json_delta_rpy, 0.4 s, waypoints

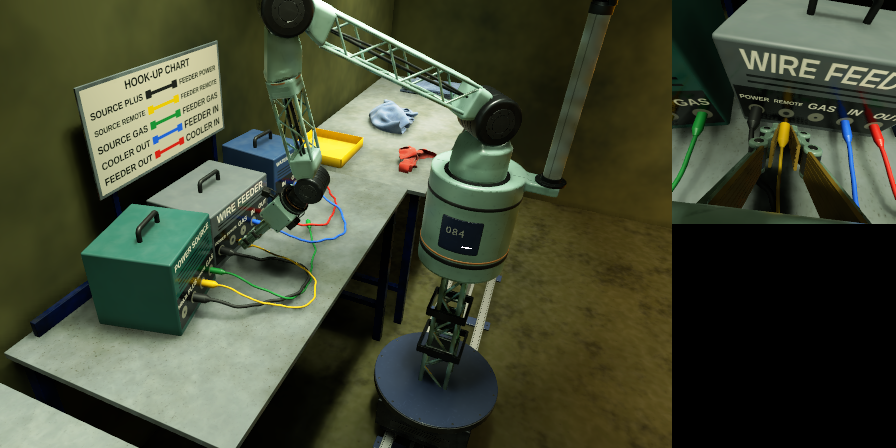R 345 -626 79, 1 -66 -75, -100 -2 0, 20. Base. Camera 1498 153 1006, -78 -32 -53, -41 91 4

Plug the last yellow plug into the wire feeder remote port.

{"arm": {"position": {"x": -0.2, "y": -1.9, "z": 0.0}, "rotation": {"roll": -1.8, "pitch": -0.4, "yaw": 0.9}, "grip": 0.00}, "base": {"forward": -0.1, "left": 0.0, "turn_left": 0.0}}
